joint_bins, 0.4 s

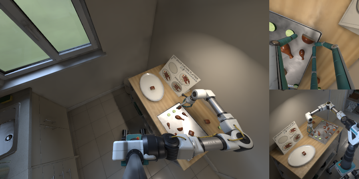R joints 51 94 -63 94 -88 76 -109, 384 -557 46, 0 0 -100, 33 -94 0, 50, tips 0 -76 200, 8 4 200, -7 4 199. Torso joints 378. Base. Camera 61 -15 1036, 49 -1 -87, -4 -100 -1

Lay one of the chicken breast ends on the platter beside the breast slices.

124 125 125 126 127 120 128 72 128 128 128 128 128 128 128 128 128 128 128 128 128
